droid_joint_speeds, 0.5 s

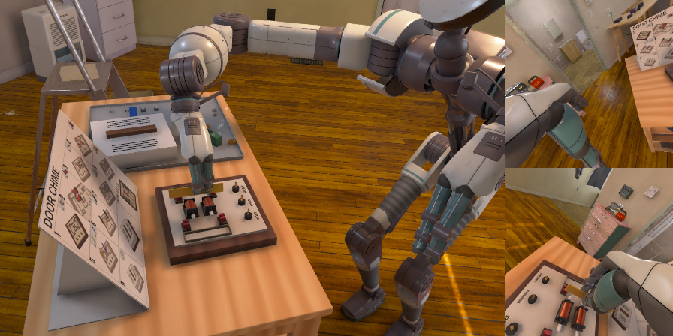R joints 122 58 -84 102 104 -58 -22, 755 -203 129, 0 3 -100, 46 89 3, 0, tips 22 49 153, 34 67 155, 10 68 154. L joints 128 70 -65 129 76 -94 61, 617 291 294, 0 0 -100, -100 -9 0, 119, tips 22 14 152, 30 -130 154, 6 -130 154. Torso joints 316. Base. Camera 1180 470 732, -54 -62 -57, -78 63 5

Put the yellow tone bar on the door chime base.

[-0.08, -0.11, -0.03, -0.04, 0.00, 0.05, -0.14, 1.00, 0.000, 0.000, 0.000, 0.000, 0.000, 0.000, 0.000, 0.000, 0.000, -0.01, 0.00, 0.00, 0.00, -0.01, 0.01, 0.00, 0.00, 0.000, 0.000, 0.000, 0.000, 0.000, 0.000, 0.000, 0.000, 0.000, 0.004, 0.000, 0.000, 0.000]
